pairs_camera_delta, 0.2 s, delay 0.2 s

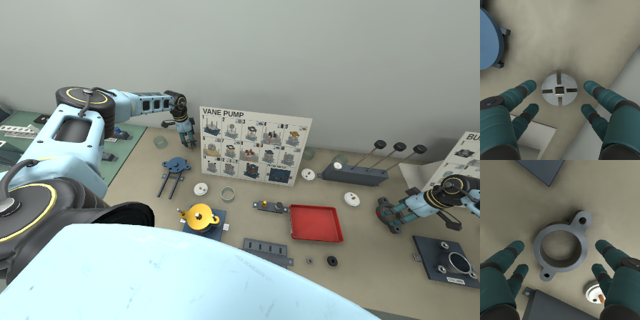R 596 196 604, 0 54 84, -90 37 -24, 91, tips 19 -54 131, 19 54 131, -19 53 131, -19 -54 131. L -254 -108 803, 0 55 84, -22 -82 53, 60, tips 18 38 131, 19 -38 131, -19 -38 131, -19 38 131. Base. Head 21 57. Camera 1445, 0 -55 -84

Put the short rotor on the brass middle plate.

R: position x=+0 y=+0 z=+0 grip=+1 thumb thumb_x=+0 thumb_y=+0 thumb_z=+0 index index_x=+0 index_y=+0 index_z=+0 middle middle_x=+0 middle_y=+1 middle_z=+1 ring ring_x=+0 ring_y=+0 ring_z=+0 | L: position x=+1 y=+13 z=+21 rotation rx=+0.3 ry=-1.3 rz=-2.9 grip=+1 thumb thumb_x=+0 thumb_y=+0 thumb_z=+0 index index_x=+0 index_y=+0 index_z=+0 middle middle_x=+0 middle_y=+0 middle_z=+0 ring ring_x=+0 ring_y=+0 ring_z=+0 | base forward=+0 left=+0 turn_left=+0.0
